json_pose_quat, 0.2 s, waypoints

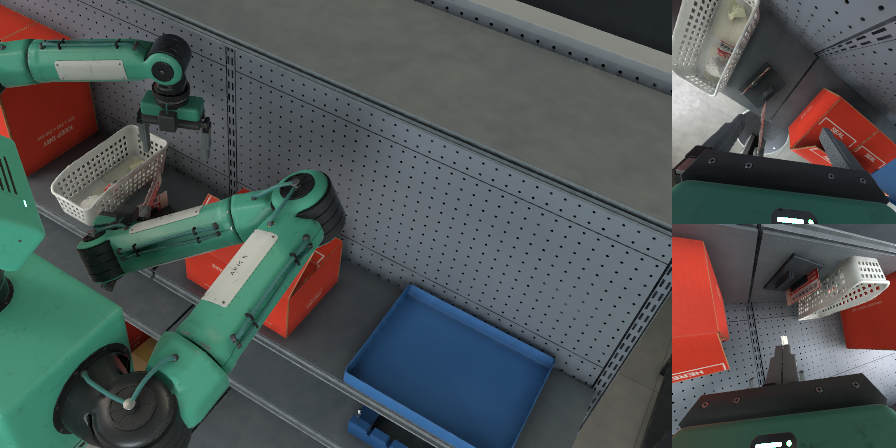R 466 130 168, 84 39 -38, -42 91 1, 0. L 587 145 242, 0 0 -100, 43 -90 0, 110. Base. Camera -235 -654 1182, 63 32 -71, 53 -84 9
{"right": {"position": [0.466, 0.130, 0.168], "rotation": [0.543, -0.178, 0.811, 0.123], "gripper": 0.000}, "left": {"position": [0.587, 0.145, 0.242], "rotation": [0.001, -0.975, -0.223, 0.000], "gripper": 0.110}, "base": [0.000, 0.000, 0.000]}

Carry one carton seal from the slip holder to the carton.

{"right": {"position": [0.466, 0.124, 0.184], "rotation": [0.544, -0.185, 0.808, 0.131]}, "left": {"rotation": [0.001, -0.975, -0.223, 0.001]}}
